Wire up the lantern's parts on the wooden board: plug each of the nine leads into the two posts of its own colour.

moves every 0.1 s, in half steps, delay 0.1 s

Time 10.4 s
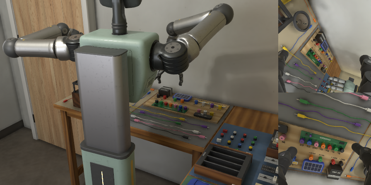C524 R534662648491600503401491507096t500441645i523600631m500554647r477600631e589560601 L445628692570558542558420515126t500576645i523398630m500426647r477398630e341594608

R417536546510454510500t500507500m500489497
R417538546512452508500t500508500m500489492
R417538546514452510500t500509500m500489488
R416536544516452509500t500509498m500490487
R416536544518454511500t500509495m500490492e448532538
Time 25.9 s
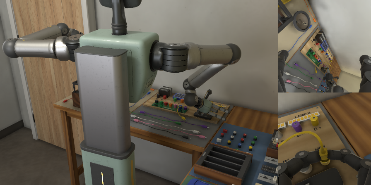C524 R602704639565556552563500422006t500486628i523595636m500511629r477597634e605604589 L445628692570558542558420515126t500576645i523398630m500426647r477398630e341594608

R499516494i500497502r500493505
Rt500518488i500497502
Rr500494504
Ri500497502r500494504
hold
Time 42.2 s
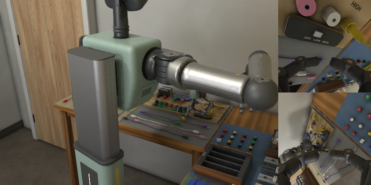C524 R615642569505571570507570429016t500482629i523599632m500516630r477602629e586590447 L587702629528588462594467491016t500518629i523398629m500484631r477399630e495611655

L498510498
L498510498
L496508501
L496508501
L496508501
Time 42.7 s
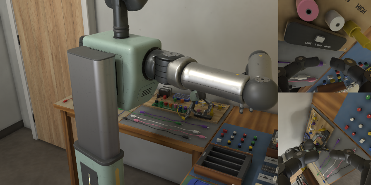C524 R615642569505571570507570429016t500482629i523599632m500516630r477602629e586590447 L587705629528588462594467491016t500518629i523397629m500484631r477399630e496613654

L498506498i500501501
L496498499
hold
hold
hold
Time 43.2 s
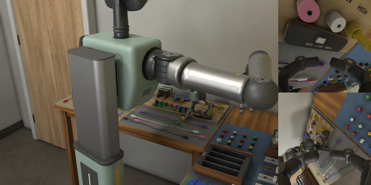C524 R615642569505571570507570429016t500482629i523599632m500516630r477602629e586590447 L587705629528589463594467491016t500518629i523398629m500484631r477399630e496613653

hold
hold
L491498494
L484496489
L473496485
L464498482
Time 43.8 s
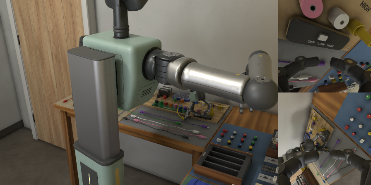C524 R615642569505571570507570429016t500482629i523599632m500516630r477602629e586590447 L585705627528588463594467491016t500518629i523398630m500484631r477399630e493613656

L460498481
L462498481498500500500
L469500483
L478496490i500499500
L485476497500500502500
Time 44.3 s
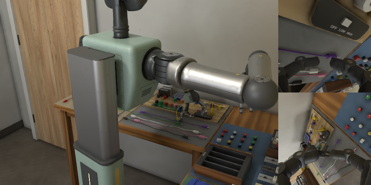C524 R615642569505571570507570429016t500482629i523599632m500516630r477602629e586590447 L576705623528588462594467492016t500518629i523398630m500484631r477399630e485615661

L486458501501498506500
L465458506506492521500
L437474513509484537500i500498498
L420492521497478539500i500498498
L413512524482476536500
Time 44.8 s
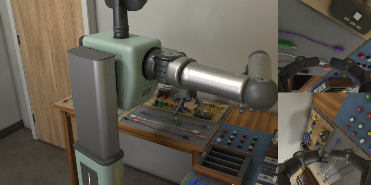C524 R615642569505571571507570429016t500482629i523599632m500516630r477602629e586590447 L566697625514593467599485499016t500518629i523399631m500484631r477398630e485608663

L419522525469480530500
L437524522464486523500
L460524513470492514500
L480522504485498507500i500497497
L492512499494500503500
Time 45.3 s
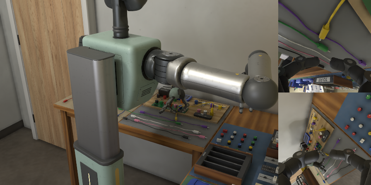C524 R615642569505571570507570429016t500482629i523599632m500516630r477602629e586590447 L549703630500584446599509514016t500518629i523399631m500484631r477398630e480614664

hold
hold
hold
L498484500
L498466500504502499500
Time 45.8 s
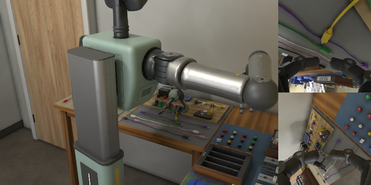C524 R615642569505571570507570429016t500482629i523599632m500516630r477602629e586590447 L549704630499583445599510514016t500518629i523399631m500484631r477398630e480614664

L498450498518506499500e500452512
L496448499530512499500e504434509
L494460509534522496500e521434502
L491486518530532497500e533440490
L491520520510532500500e541470480
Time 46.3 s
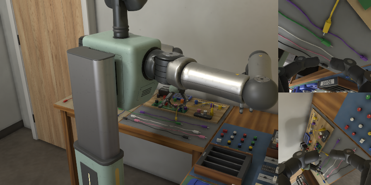C524 R615642569505571570507570429016t500482629i523599632m500516630r477602629e586590447 L548694631496593464600505502016t500518629i523399631m500484631r477398630e483599666

L496546513492524503500e538512473
L497546507491512504500
L496530503
L496514501
hold
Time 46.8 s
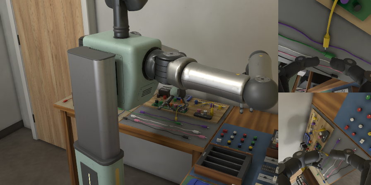C524 R615642569505571570507570429016t500482629i523599632m500516630r477602629e586590447 L548703634488592463599507488016t500518629i523399631m500484631r477398630e488602662

hold
hold
hold
hold
L497522507500502498500
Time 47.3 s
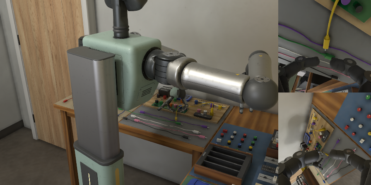C524 R615642569505571570507570429016t500482629i523599632m500516630r477602629e586590447 L548703634489592463599507488016t500518629i523399631m500484631r477398630e489602662

L497544515500504498500
L496534513
hold
L498498500502500500500
L498498498
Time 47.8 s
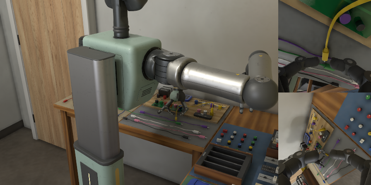C524 R615642569505571570507570429016t500482629i523599632m500516630r477602629e586590447 L548709636489592463599507486016t500518629i523399631m500484631r477398630e490605660

hold
L498504498
L498508500
L496510501
L496510499
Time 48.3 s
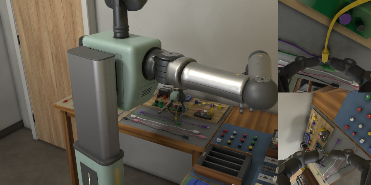C524 R615642569505571570507570429016t500482629i523599632m500516630r477602629e586590447 L548711636488593464599507486016t500518629i523399631m500484631r477398630e491606660

L498510498
L498510500
L496510501
L496510501
L498508498
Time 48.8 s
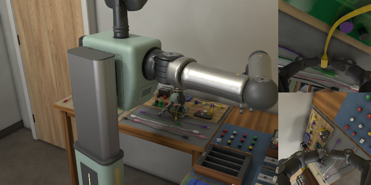C524 R615642569505571570507570429016t500482629i523599632m500516630r477602629e586590447 L548714636488593464599507486016t500518629i523399631m500484631r477398630e491608659

hold
L496498501i500498498
Li500498498
hold
L498498498i500496495
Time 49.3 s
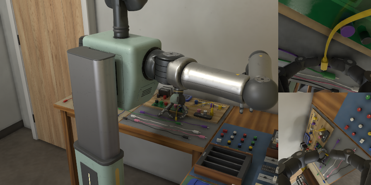C524 R615642569505571570507570429016t500482629i523599632m500516630r477602629e586590447 L548714636488593464599507486016t500518629i523399631m500484631r477398630e491608659

Li500495495
Li500496495
Li500496495
L497498494i500498498
L496498489i500499499
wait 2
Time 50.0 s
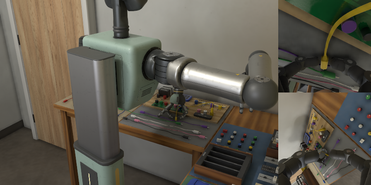C524 R615642569505571570507570429016t500482629i523599632m500516630r477602629e586590447 L547714635488593464599507486016t500518629i523399630m500484631r477398630e491608659

Li500498498
Li500498497
L496500499t500499500m500501500r500499499
Lt500495500i500498498m500505500
L498502498i500498498
Lm500505500
Lt500501500m500501500
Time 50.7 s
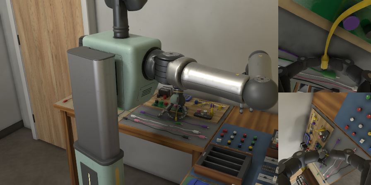C524 R615642569505571570507570429016t500482629i523599632m500516630r477602629e586590447 L547715635488593464599507486009t500514629i523399630m500488631r477399631e491609659

Lt500496497i500500499m500509495r500500499
Lt500490494i500503502m500518489r500502502
Lt500485491i500506505m500523483r500505504
Li500508507m500522484r500506505
Li500509507m500523484r500506505
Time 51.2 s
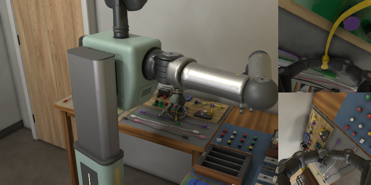C524 R615642569505571570507570429016t500482629i523599632m500516630r477602629e586590447 L547715635487593464599508486006t500513628i523400632m500490630r477404635e492609658

Lt500485491i500510508r500506504
L500498498i500508506
L500482498
L500462498t500485490i500510507m500524483r500499499
L498426500499500496500
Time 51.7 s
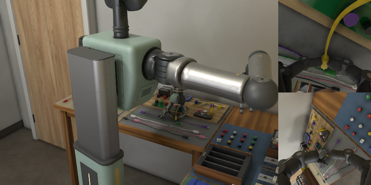C524 R615642569505571570507570429016t500482629i523599632m500516630r477602629e586590447 L547711635488593464599507486006t500513629i523410639m500489631r477415643e490606660

L498396500501502496500
L496384499509510484500
L500388498517518470500
L520398507522524465500
L546418516524528465500
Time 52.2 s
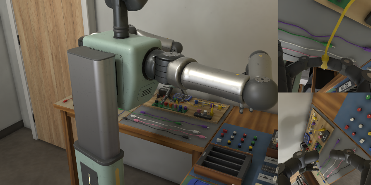C524 R615642569505571571507570429016t500482629i523599632m500516630r477602629e586590447 L549683636502597476596491474006t500513629i523415643m500489631r477416643e479589668

L571444524524532465500
L587470529525534469500
L592484534525534471500
L592484534525536471500
L590486534529536468500
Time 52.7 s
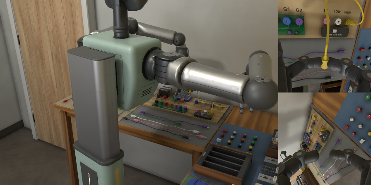C524 R615642569505571570506570429016t500482629i523599632m500516630r477602629e586590447 L574674644526596493577475441006t500513629i523416643m500489631r477416643e485582665

L590486534531536468500
L589486533532534466500
L587488533532532464500
L585490533535528459500e511512494
L583492532537524457500
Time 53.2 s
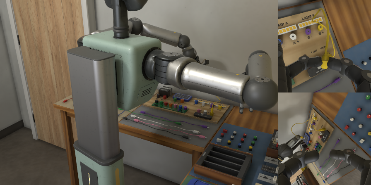C524 R615642569505571570507570429016t500482629i523599632m500516630r477602629e586590447 L600670653556583508545478414006t500513629i523416643m500489631r477416643e490583661

L579502530538522454500
L574518529538518454500
L559544524536512455500
L542566517534508455500
L522582508524504467500
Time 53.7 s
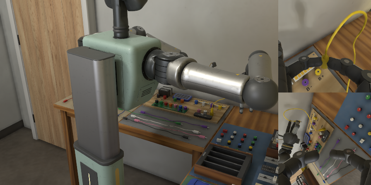C524 R615642569505571570507570429016t500482629i523599632m500516630r477602629e586590447 L619678660585549520525496403006t500513629i523416643m500489631r477416643e494599658

L509586504515502481500
L504572501
L502548500501500496500
L498524500
hold
